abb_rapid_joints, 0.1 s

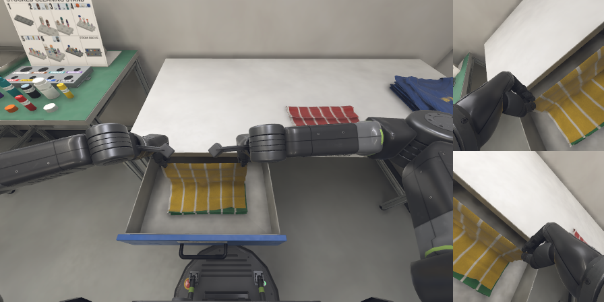R joints 89 33 -92 126 47 -86 88, 422 -52 846, -5 0 -100, 99 13 -5, 0, tips 15 35 125, 21 48 125, 4 49 125, -13 47 122, -28 49 109. L joints 78 63 -80 133 48 -75 67, 421 200 845, -5 -1 -100, -99 12 5, 0, tips 15 -34 125, 21 -47 125, 4 -48 125, -13 -47 122, -27 -49 109. Torso joints 220. Base. Head 0 47. Camera 127 1 1298, 59 0 -80, 0 -100 0
T_ROB_R: MoveAbsJ [88.8,32.6,-92.1,125.7,47.0,-86.5,87.6], vmax, fine, tool0;
T_ROB_R: g_MoveTo 0.0;
T_ROB_R: Set_thumb [15.0,34.6,124.6];
T_ROB_R: Set_index [21.2,48.0,124.9];
T_ROB_R: Set_middle [4.4,48.9,125.3];
T_ROB_R: Set_ring [-12.7,47.3,121.8];
T_ROB_R: Set_little [-27.8,49.4,109.1];
T_ROB_L: MoveAbsJ [78.0,62.6,-80.3,133.0,48.3,-75.1,66.8], vmax, fine, tool0;
T_ROB_L: g_MoveTo 0.0;
T_ROB_L: Set_thumb [14.6,-33.8,125.2];
T_ROB_L: Set_index [20.8,-47.1,124.5];
T_ROB_L: Set_middle [4.3,-47.9,125.0];
T_ROB_L: Set_ring [-12.7,-47.1,121.7];
T_ROB_L: Set_little [-27.1,-49.3,108.7];
Set_torso [220.1];
Set_base [0.0,0.0,0.0];
Set_head [0.0,47.0];

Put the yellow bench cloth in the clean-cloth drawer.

T_ROB_R: MoveAbsJ [87.0,32.1,-93.7,124.0,42.1,-85.5,88.5], vmax, fine, tool0;
T_ROB_R: Set_thumb [15.9,44.7,121.8];
T_ROB_R: Set_index [20.3,42.8,123.0];
T_ROB_R: Set_middle [4.6,47.2,124.1];
T_ROB_R: Set_ring [-12.7,47.6,121.8];
T_ROB_R: Set_little [-27.8,49.6,109.0];
T_ROB_L: MoveAbsJ [75.8,61.4,-81.2,131.3,42.9,-73.7,68.2], vmax, fine, tool0;
T_ROB_L: Set_thumb [15.5,-46.8,121.6];
T_ROB_L: Set_index [20.4,-42.6,122.7];
T_ROB_L: Set_middle [4.5,-46.1,123.9];
T_ROB_L: Set_ring [-12.7,-47.8,121.6];
T_ROB_L: Set_little [-27.0,-49.3,108.7];
Set_base [0.0,0.1,0.0];
